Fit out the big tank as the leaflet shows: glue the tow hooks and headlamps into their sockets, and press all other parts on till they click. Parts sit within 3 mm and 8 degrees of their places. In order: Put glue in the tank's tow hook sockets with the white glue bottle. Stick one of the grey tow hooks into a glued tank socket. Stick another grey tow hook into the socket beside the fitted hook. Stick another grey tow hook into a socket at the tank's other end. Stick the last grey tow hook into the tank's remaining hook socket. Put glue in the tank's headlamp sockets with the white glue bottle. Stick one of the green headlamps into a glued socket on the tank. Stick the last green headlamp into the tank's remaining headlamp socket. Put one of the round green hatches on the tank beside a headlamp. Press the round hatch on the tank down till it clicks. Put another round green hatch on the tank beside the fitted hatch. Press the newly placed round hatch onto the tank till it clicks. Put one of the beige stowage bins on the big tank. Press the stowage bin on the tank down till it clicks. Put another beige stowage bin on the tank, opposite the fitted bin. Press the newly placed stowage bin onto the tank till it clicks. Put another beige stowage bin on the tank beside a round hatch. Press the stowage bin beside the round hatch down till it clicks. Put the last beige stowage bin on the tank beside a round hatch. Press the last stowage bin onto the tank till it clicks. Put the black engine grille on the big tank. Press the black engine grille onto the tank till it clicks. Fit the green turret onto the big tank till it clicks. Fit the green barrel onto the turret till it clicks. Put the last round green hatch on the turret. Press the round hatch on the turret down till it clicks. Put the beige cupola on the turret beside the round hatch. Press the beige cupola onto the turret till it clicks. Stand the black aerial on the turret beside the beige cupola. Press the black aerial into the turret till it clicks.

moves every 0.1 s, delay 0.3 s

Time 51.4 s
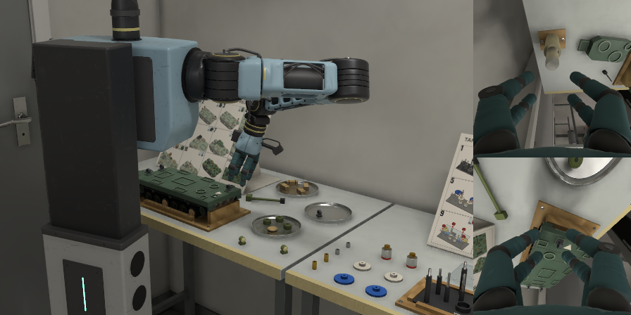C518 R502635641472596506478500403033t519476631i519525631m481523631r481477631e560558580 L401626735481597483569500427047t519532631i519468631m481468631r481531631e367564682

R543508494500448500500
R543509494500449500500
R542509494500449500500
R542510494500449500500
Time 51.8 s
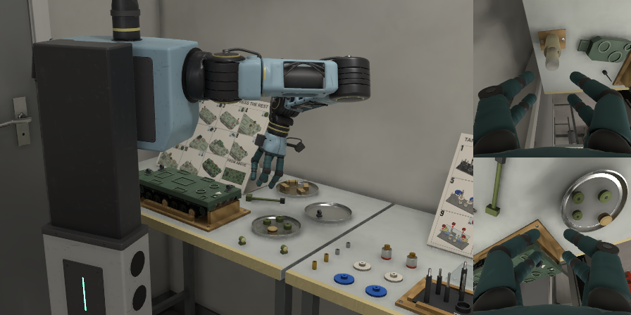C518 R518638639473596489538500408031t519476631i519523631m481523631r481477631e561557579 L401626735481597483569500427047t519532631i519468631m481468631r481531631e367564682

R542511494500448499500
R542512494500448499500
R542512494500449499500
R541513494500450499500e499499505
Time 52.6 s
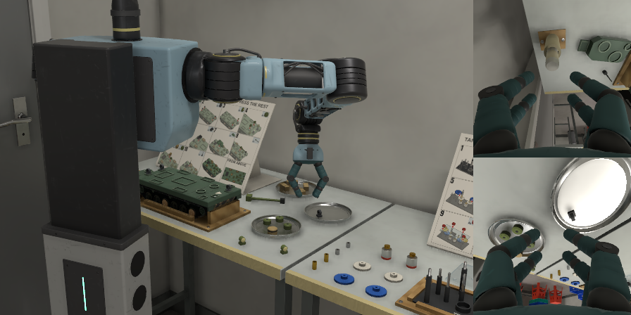C518 R549646635501595470600501506031t519476631i519523631m481523631r481477631e560558584 L401626735481597483569500427047t519532631i519468631m481468631r481531631e367564682

hold
hold
hold
R499499499500500499500
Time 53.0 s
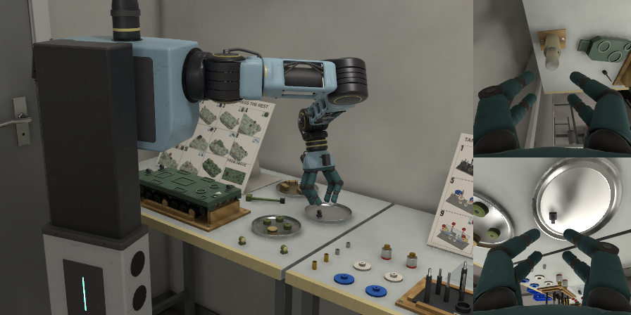C518 R558649634512595472591501541031t519476631i519523631m481523631r481477631e560559583 L401626735481597483569500427047t519532631i519468631m481468631r481531631e367564682

hold
hold
R500510499500499500500t500505500i500496500m500495500r500505500
R500520499
R500525499t500505500i500496500m500495500r500505500
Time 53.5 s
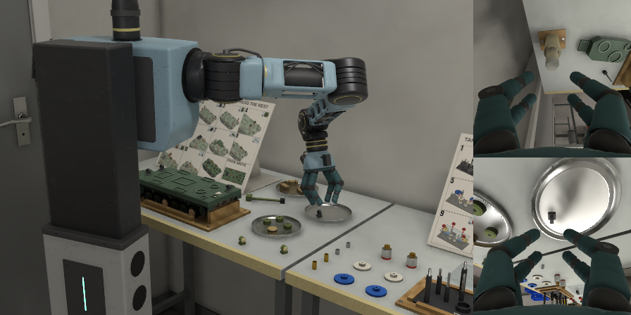C518 R558649634513595472591500542031t519476631i519523631m481523631r481477631e560559583 L401626735481597483569500427047t519532631i519468631m481468631r481531631e367564682

R500522499t500505500i500496500m500495500r500505500
R499513499t500505500i500496500m500495500r500505500
R499506499t500505500i500496500m500495500r500505500
Rt500505500i500496500m500495500r500505500
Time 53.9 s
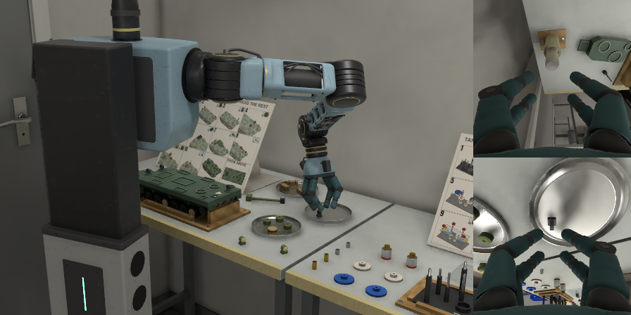C518 R558655634513595471591500542022t519481631i519520631m481519631r481481631e559561586 L401626735481597483569500427047t519532631i519468631m481468631r481531631e367564682

Rt500505500i500496500m500495500r500505500
Rt500505500i500496500m500495500r500505500
Rt500505500i500496500m500495500r500505500
Rt500505500i500496500m500495500r500505500
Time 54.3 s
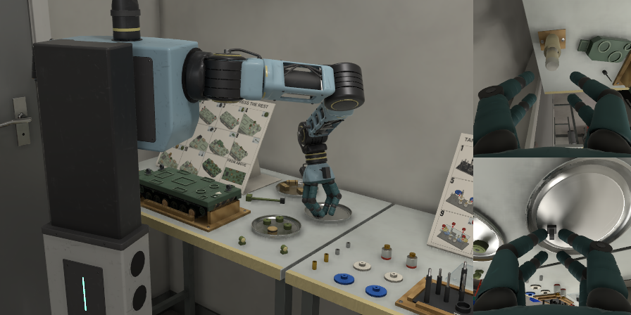C518 R558658634513595472591500542012t519487631i519515631m481513631r481487631e559562587 L401626735481597483569500427047t519532631i519468631m481468631r481531631e367564682

R498497499t499500500i500501500m500495500r500505500
R491488498500498500500t500503498i500496498m500497498r500503498
R481477497500496500500t500505497i500491496m500493496r500507496
R462469495500493500500t500508497i500488496m500490495r500510495
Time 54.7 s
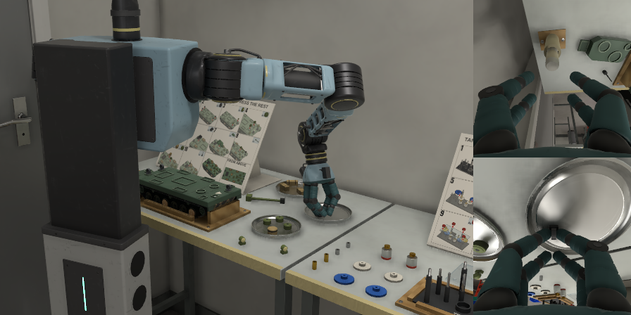C518 R558658634513595472591500542003t519492632i519512631m481508631r481492631e559562587 L401626735481597483569500427047t519532631i519468631m481468631r481531631e367564682

R445468494500491500500t500508497i500488496m500490495r500510495
R433470493500489500500t500508497i500488495m500489495r500511495e499489508
R428473493500489500500t500509496i500486494m500488494r500512494e496492518
R426476492499488500500t500509496i500485494m500487494r500513494e492493529
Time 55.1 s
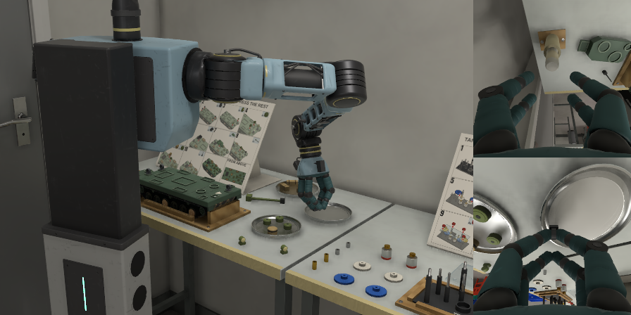C518 R552652633514595473589500546001t519494630i519511630m481506630r481494630e560560584 L401626735481597483569500427047t519532631i519468631m481468631r481531631e367564682

R425479491499488501500t500510496i500484493m500485493r500515493
R425481491499488501500
R425484491499488501500
R427489491499488501500
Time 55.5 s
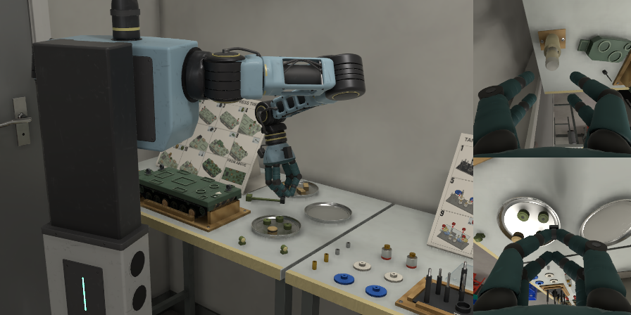C518 R528642631519595476582499558000t519495630i519511631m481506630r481494630e559557589 L401626735481597483569500427047t519532631i519468631m481468631r481531631e367564682

R432493492499489501500
R446501494500491501500
R462506495500494501500
R479507496
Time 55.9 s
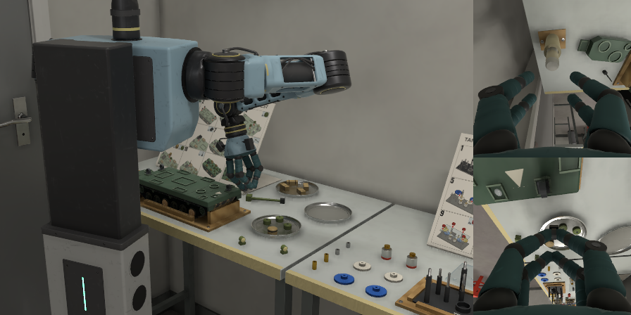C518 R502637628522595478572499569000t519495631i519510631m481505630r481495630e552557604 L401626735481597483569500427047t519532631i519468631m481468631r481531631e367564682

hold
Rt500507497i500488495m500490495r500510495
Rt500504498i500492497m500494497r500506497
hold
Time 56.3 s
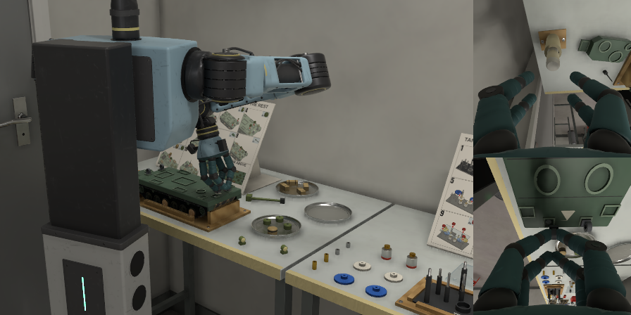C518 R487638627524595480566500575000t519495631i519510631m481505630r481495630e543560616 L401626735481597483569500427047t519532631i519468631m481468631r481531631e367564682

R500500499501499501500t500504498i500493497r500505497
R500501497507499505500t500503498i500494497m500496498r500504498
R500502496512499510500t500503499i500495498
R501503495512500511500
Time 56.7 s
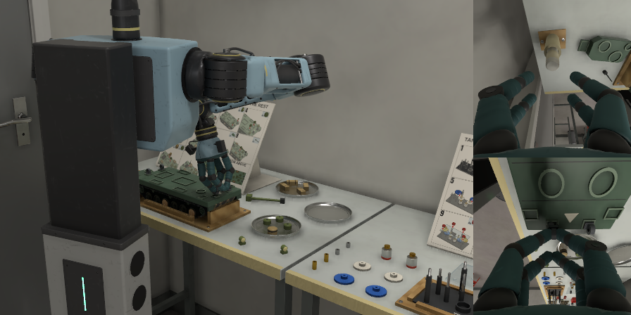C518 R487638627523595480566500575000t519494631i519511631m481506631r481494631e543561616 L401626735481597483569500427047t519532631i519468631m481468631r481531631e367564682

R501503496509500509500
R501503497
R501503498
R501503498
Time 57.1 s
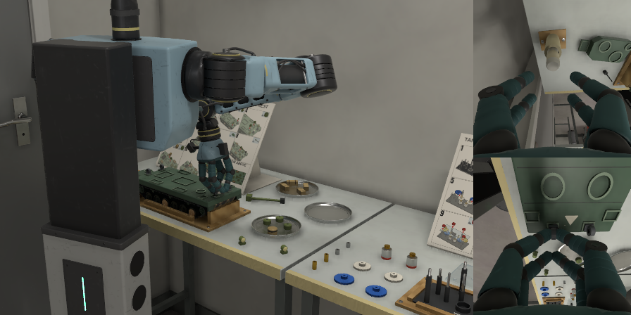C518 R486639626515598490565498576001t519494631i519511631m481506630r481494630e547561610 L401626735481597482569500427047t519532631i519468631m481468631r481531631e367564682

R502503498
R501503498499500498500
R500502499498500497500
R498501500495500494500
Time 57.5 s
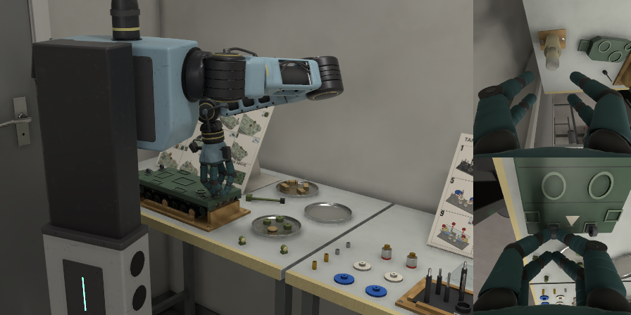C518 R487640626511599494565498576001t519494631i519511631m481506630r481494630e550561607 L401626735481597483569500427047t519532631i519468631m481468631r481531631e367564682

R496500502493500492500
R497501502
R498502501
hold
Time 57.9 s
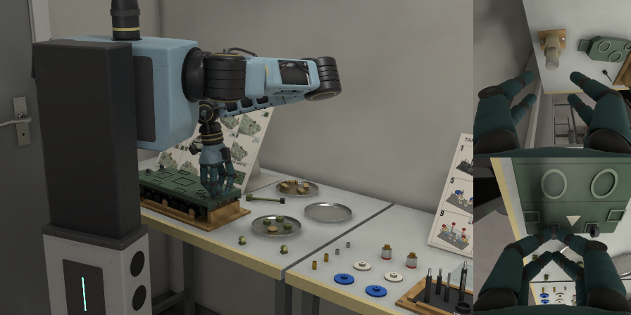C518 R487641626514599491565498576001t519494631i519511631m481506630r481494630e548562609 L401626735481597483569500427047t519532631i519468631m481468631r481531631e367564682

hold
R500502499t500502499i500497499m500498499r500502499 L501511499t500488500i500512500m500512500r500489500
Rt500499500i500499500m500501500r500501500 L502523499
Rt500497500i500502500m500502500r500498500 L502529499t500487499i500512500m500512500r500488500
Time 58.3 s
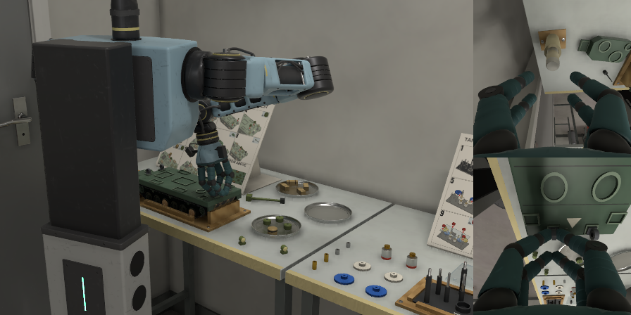C518 R486641626519597486565498576001t518494631i519511631m481506630r481494630e545562613 L401626735481597483569500427047t519532631i519468631m481468631r481531631e367564682

Rt500495500i500504500m500504500r500496500 L501526499t500494499i500505500m500504500r500494500
R500501499t500490500i500508500m500507500r500493500 L500516499t500495500i500505500m500504500r500496500
R501499498t500490500i500509500r500493500 Li500504500m500504500r500496500
R503488495499504499500m500505500e503492498 Lt500498499i500505499m500504499r500496499
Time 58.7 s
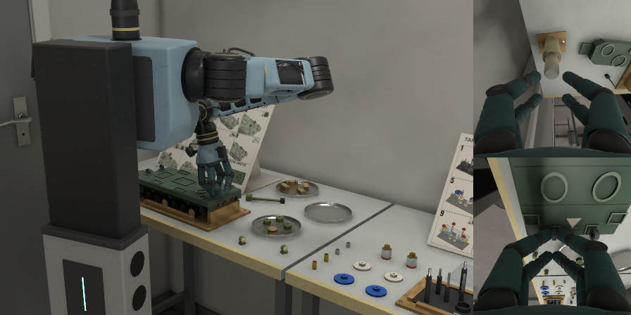C518 R486641626519597487565497576002t518493631i519512631m481508631r481493631e545562614 L401632735481597482569500427025t519520631i519479631m481479631r481522631e369566682

R508479490499510499500t500499500i500499500e509486491 Lt500495497i500509496m500508497r500492497
R519484478498524498500i500496500 Lt500494497i500511496m500509497r500491497
R530496465496537498500 Lt500493498i500511496m500508497r500492497
R538507456494547498500i500497500
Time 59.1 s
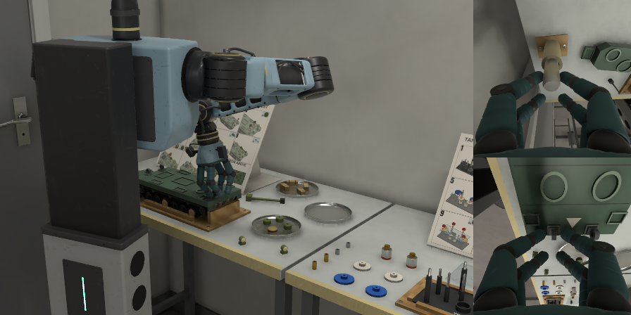C518 R486640626519597486566498575021t518483631i519520631m481514631r481486631e545562613 L401636735481597482569500427019t519517631i519482631m481483631r481517631e370568682

R540511453493551498500 L501497498500500500500
R540513453493551499500 L501492498m500501500r500499500
R540514453493551499500 L500485499
R540515453493551501500 L499474499
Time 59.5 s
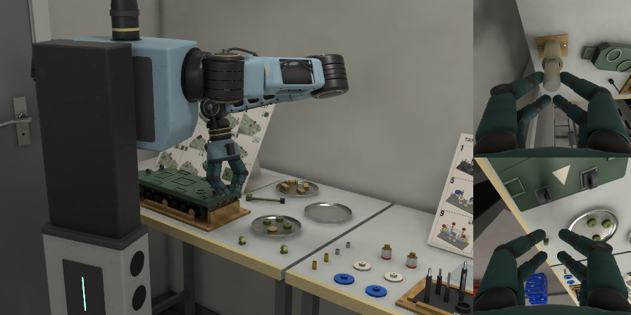C518 R495637616514596476589499545016t518484631i519516631m481515631r481485631e554560600 L401636735481597482569500427017t519516630i519483631m481492627r481508627e370568682

R540515453493551501500 L499464499
R539516454494549502500 L499457499
R537516456495546502500 L502455496
R531516463496539502500 L514467484
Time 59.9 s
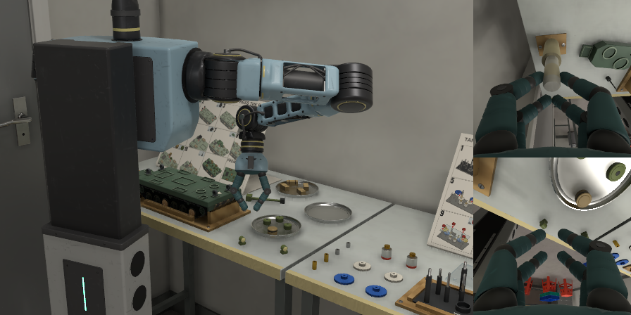C518 R509642600494594465599500484015t518484631i519515631m481515631r481485631e561560569 L402632735481597482569500427017t519516630i519483631m481492627r481508627e369566682

R524514471497530502500 L528481470
R514509483498517501500 L542494456
L551499448
L555501443
